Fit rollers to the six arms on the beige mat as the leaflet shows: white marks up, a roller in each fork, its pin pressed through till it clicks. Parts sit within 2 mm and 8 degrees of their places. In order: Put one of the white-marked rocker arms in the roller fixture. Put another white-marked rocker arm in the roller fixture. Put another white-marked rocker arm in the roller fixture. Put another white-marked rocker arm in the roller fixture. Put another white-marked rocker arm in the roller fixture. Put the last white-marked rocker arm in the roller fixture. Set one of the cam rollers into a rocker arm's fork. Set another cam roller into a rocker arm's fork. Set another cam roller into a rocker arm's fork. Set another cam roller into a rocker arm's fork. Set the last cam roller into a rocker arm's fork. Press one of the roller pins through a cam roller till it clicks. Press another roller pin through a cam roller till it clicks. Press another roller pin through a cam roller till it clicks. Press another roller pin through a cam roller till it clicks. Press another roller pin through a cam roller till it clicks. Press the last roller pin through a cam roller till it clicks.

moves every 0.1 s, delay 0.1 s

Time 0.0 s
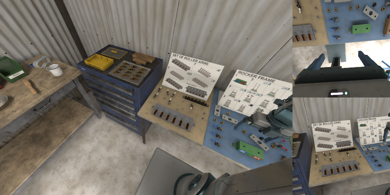C550 R620625298500600500588500453110e561519252 E529550

hold
B502500506
B507500521
B513500541
R500500502 B517501556
R499500502 B518501561
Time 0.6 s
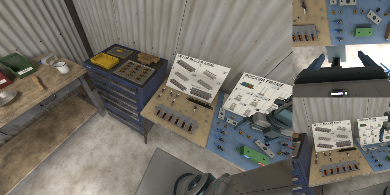C550 R620625298500600500588500453110e561519252 E529550

B517501555
B513501540
R501500499 B506500519
hold
hold
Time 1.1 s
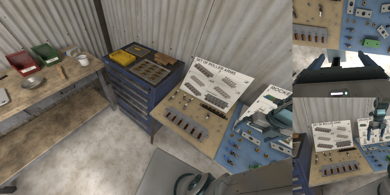C550 R620625298500600500588500453110e561519252 E529550

R500500499
hold
hold
hold
hold
E499500
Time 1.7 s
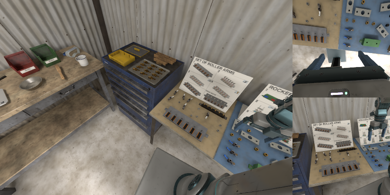C550 R620625298500600500588500453110e561519252 E529550

E483499
E455497
E421494
E397492
E392492
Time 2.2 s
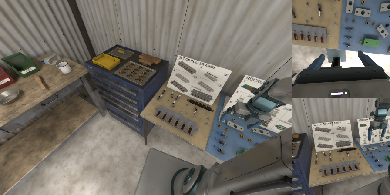C549 R594626331500600500598500482110e552519269 E511549

E409493
E441496
hold
hold
hold
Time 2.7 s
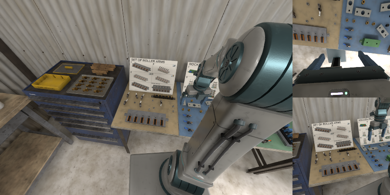C548 R565626351500600500600500508110e540520281 E496548

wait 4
R499499502
R498499508500499499500
R495497516499498499500
R491496524499498498500
R487495532499498498500
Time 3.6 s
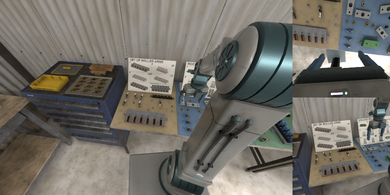C548 R563625356501600499600499510110e540520285 E496548

R482495539499497497500
R477495546499496497500
R469494551499496497500
R461495554500496497500e499514540
R453496556501497497500e497517542
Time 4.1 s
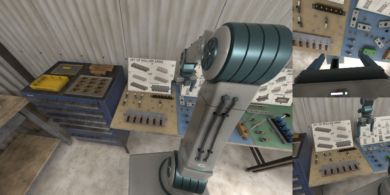C548 R551622378506600497599494515110e540525302 E496548

R446497557502497497500e493521544
R439498556502498498500e488524545
R432499552502499499500e484527545
R429501547503500500500e481530544
R426502542504502501500e478533541
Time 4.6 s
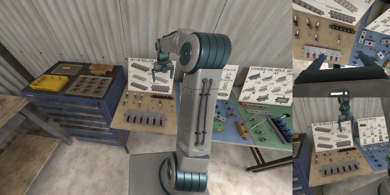C548 R520621405510599500598490518110e533538325 E496548

R426504536503503502500e476536538
R428505530503505502500e473537535
R432507524502506503500e472538531
R437508518502508504500e472538526
R443510513501509504500e472538521
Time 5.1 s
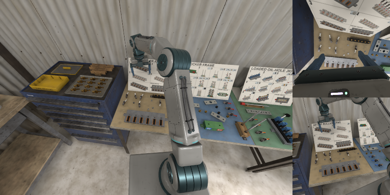C548 R484624421507600503599493510110e520558343 E496548

R450511509501509504500e473535518
R457512507500509503500e475535514
R465512504499510503500e477532510
R472512502499509503500e480527509
R477511500499508502500e483523505
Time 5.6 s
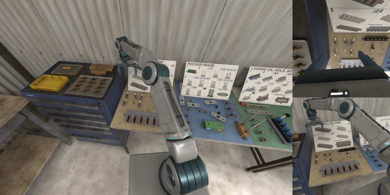C548 R461630424502600502600498493110e507575349 E496548

R483510500499507502500
R488508500499505501500
R493505500499503501500
R497502499
hold
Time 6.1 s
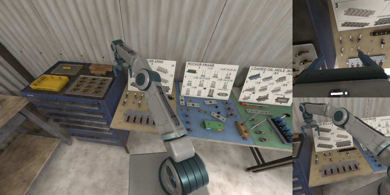C548 R454634424500600500599500484110e502582350 E496548

R500500500
hold
hold
R500504500
R500510499500500500460
